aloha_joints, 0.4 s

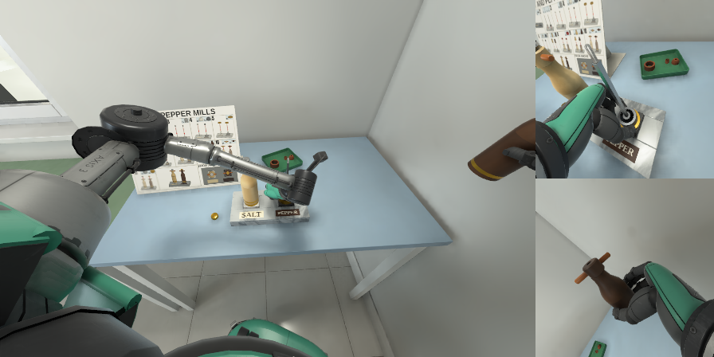R joints -18 59 27 141 29 -39 122, 486 -268 352, 69 70 -17, 71 -70 1, 47, tips 15 14 124, 21 75 125, 4 75 125, -13 73 121, -28 90 109. L joints 90 33 -110 109 43 -94 159, 500 130 68, 35 -14 -93, -37 -93 0, 23, tips 15 -21 125, 15 -72 125, 6 -45 63, -10 -43 56, -22 -42 51. Torso joints 290. Base. Head 21 40. Camera 113 31 529, 66 28 -70, 36 -93 -3
[1.571, 0.583, -1.921, 1.903, 0.751, -1.639, 2.782, 0.24, 0.015, -0.021, 0.125, 0.015, -0.072, 0.125, 0.006, -0.045, 0.063, -0.010, -0.043, 0.056, -0.022, -0.042, 0.051, -0.310, 1.025, 0.477, 2.453, 0.515, -0.686, 2.133, 0.49, 0.015, 0.014, 0.124, 0.021, 0.075, 0.125, 0.004, 0.075, 0.125, -0.013, 0.073, 0.121, -0.028, 0.090, 0.109, 0.290, 0.000, 0.000, 0.000, 0.373, 0.701]

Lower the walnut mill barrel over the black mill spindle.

[1.626, 0.633, -1.860, 2.006, 0.809, -1.721, 2.758, 0.31, 0.015, -0.015, 0.125, 0.015, -0.078, 0.125, 0.006, -0.044, 0.066, -0.010, -0.042, 0.058, -0.021, -0.041, 0.051, -0.312, 1.128, 0.528, 2.456, 0.599, -0.781, 2.085, 0.33, 0.016, 0.032, 0.122, 0.021, 0.064, 0.124, 0.004, 0.071, 0.125, -0.013, 0.070, 0.121, -0.028, 0.090, 0.109, 0.290, 0.000, 0.000, 0.000, 0.372, 0.701]
